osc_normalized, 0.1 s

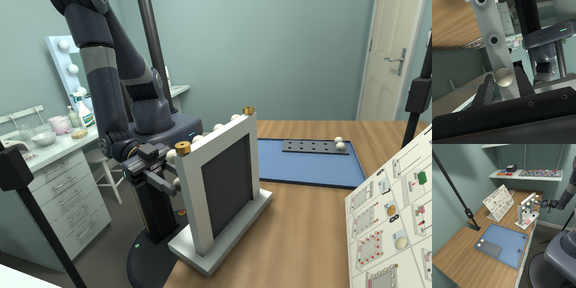R 498 -209 191, 96 11 -25, -11 99 1, 38. Base. Camera 843 -413 454, -66 62 -43, 72 68 -12

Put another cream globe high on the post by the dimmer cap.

[0.000, 0.000, 0.000, 0.000, 0.000, 0.000, 0.20, 0.000, 0.000, 0.000]
